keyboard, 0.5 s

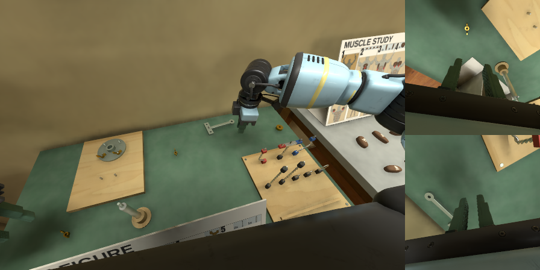R 143 430 371, 0 100 0, -4 0 -100, 17. L -388 360 44, 17 98 -4, 67 -8 74, 38. Base. Head -10 52. Camera 531, 0 79 62, 100 0 0

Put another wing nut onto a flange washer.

L> a11 f106 s2 k7 q11 l2 x10
